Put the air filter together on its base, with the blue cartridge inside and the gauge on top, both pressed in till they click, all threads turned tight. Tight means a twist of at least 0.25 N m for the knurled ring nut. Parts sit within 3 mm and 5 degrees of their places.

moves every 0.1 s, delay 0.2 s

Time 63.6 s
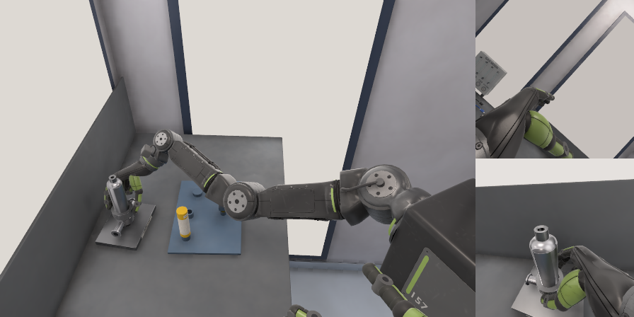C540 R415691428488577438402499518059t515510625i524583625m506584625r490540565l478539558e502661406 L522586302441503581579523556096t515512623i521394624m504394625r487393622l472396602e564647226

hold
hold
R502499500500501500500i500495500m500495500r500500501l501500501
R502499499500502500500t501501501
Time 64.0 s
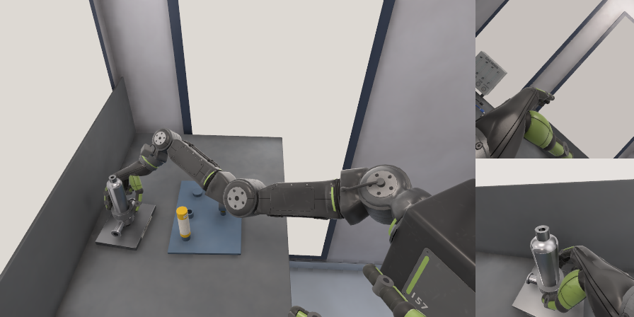C540 R415691427488577438401499517058t514511624i524583625m506584625r490540565l478539559e502661406 L522586302441503581579523556096t515512623i521394624m504394625r487393622l472396602e564647226

R502498499500504500500i500495500m500495500
R502498499500507500500i500501500m500495500
R503498498500515500500t501500500i500501500m500495500
R504498497500524500500t501501500i500499500m500499500
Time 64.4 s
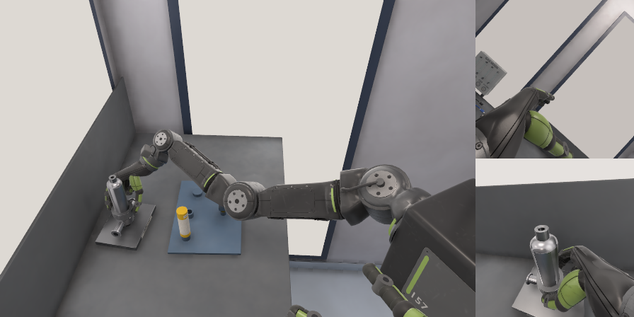C540 R415691428486577438402499522054t515510625i524580626m506579625r490540566l479539560e502664403 L522586302441503581579523556096t515512623i521394624m504394625r487393622l472396602e564647226

R505499495500534500500t501509500i499495500m500497499r500500499l500500499e507528445
R506499495500542501500t501516499i499492499m500494498r500500497l500500497e509523435
R506499494500548500500t502520498i499491499m500492498l501500497
R505499493500549500500t502518498r500500497
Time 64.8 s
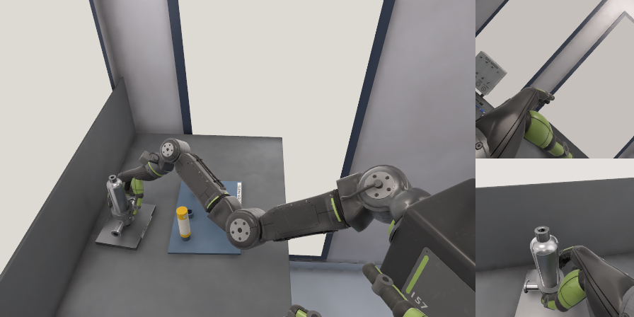C540 R416691427462577449420500559053t514510625i524579626m506578626r490540565l479539559e505675381 L522586302441503581579523556096t515512623i521394624m504394625r487393622l472396602e564647226

R503498493501545500500t502518498i499490499m499490498r500500497l501501497
R502498493501541500500
R501498493501538500500r500500497
R501499493501537500500r500501497l500500498
